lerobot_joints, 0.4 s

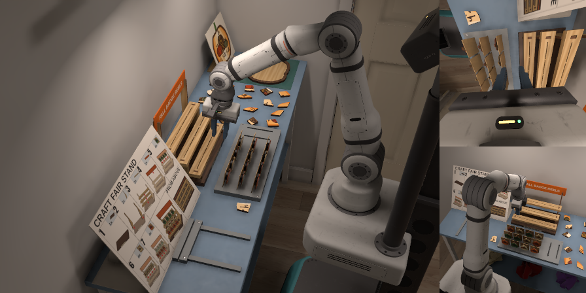R joints -2 13 115 0 49 -95, 515 16 974, 6 0 -100, 99 13 6, 26. Torso joints 440. Camera 1 1181 2010, 31 -69 -65, -92 -40 -1
{"j1.pos": -2.2, "j2.pos": 12.7, "j3.pos": 114.8, "j4.pos": -0.5, "j5.pos": 49.1, "j6.pos": -94.9, "grip.pos": 23, "t1.pos": 440.0}

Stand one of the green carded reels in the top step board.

{"j1.pos": -5.8, "j2.pos": 8.9, "j3.pos": 131.9, "j4.pos": -0.8, "j5.pos": 34.6, "j6.pos": -91.2, "grip.pos": 23, "t1.pos": 440.0}
